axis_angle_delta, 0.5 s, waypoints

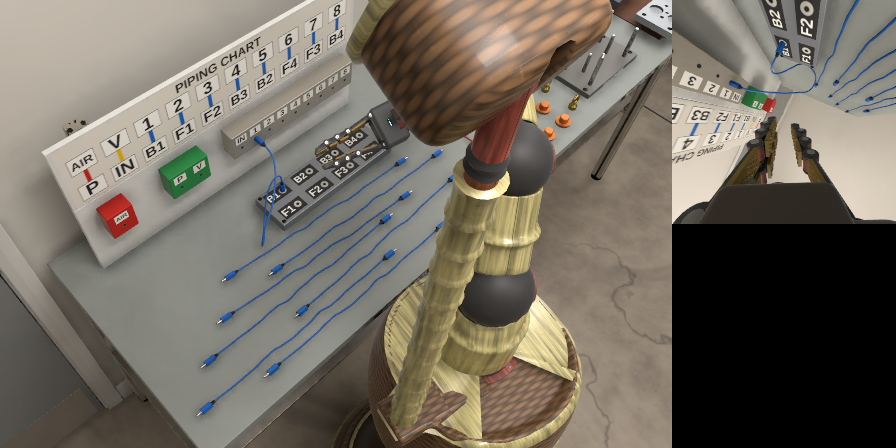R 524 25 188, 8 97 -22, -88 -3 -47, 23. Base. Camera -272 497 1287, 48 -30 -83, -50 -86 2

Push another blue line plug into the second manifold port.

position: -2.3 6.8 2.4; rotation: -0.26 -0.55 0.80 52.0
base: 0.0 0.0 0.0
